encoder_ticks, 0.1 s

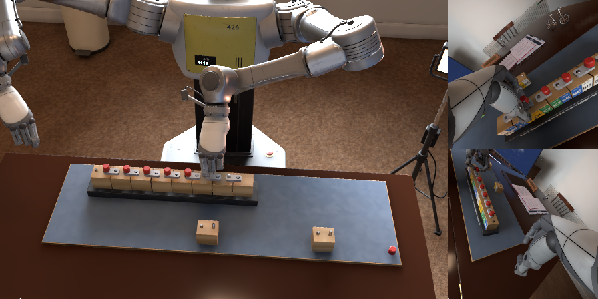R joints 113 103 -106 111 120 -53 -18, 559 -449 181, 0 0 -100, 76 65 0, 16, tips 16 28 123, 17 74 124, 6 47 80, -11 43 71. L joints 111 45 -101 132 59 -75 118, 560 2 108, 5 0 -100, -100 0 -5, 6, tips 17 -34 122, 19 -63 123, 7 -49 67, -11 -47 61. Torso joints 502. Base. Camera 1442 102 1116, -69 -5 -72, -7 100 1
3337,3223,844,3312,3419,1443,1840,16,16,28,123,17,74,124,6,47,80,-11,43,71,3305,2564,904,3546,2719,1197,3387,6,17,-34,122,19,-63,123,7,-49,67,-11,-47,61,502,0,0,2048

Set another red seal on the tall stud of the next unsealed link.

3336,3223,844,3312,3419,1443,1840,16,16,28,122,17,73,123,6,47,80,-10,43,71,3303,2564,903,3545,2715,1198,3387,0,17,-39,121,20,-59,122,7,-48,68,-11,-47,61,502,0,0,2048
